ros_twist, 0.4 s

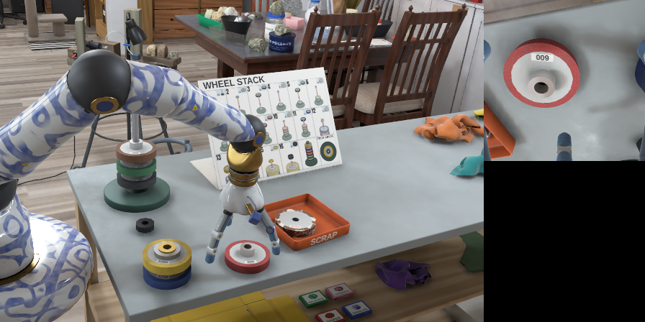R 529 98 64, -1 1 -100, -97 25 1, 142, tips 0 -82 147, 71 41 147, -71 41 146. Base. Camera 477 -881 732, 4 90 -44, 100 -2 6

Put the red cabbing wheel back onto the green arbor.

twist: {linear: {x: 0.000, y: 0.000, z: -0.039}, angular: {x: 0.00, y: 0.00, z: 0.00}}
gripper: {position: 0.142}
thumb: {thumb_x: 0.000, thumb_y: 0.000, thumb_z: 0.000}
index: {index_x: 0.000, index_y: 0.000, index_z: 0.000}
middle: {middle_x: 0.000, middle_y: 0.000, middle_z: 0.000}
cmd_vel: {linear: {x: 0.000, y: 0.000}, angular: {z: 0.000}}
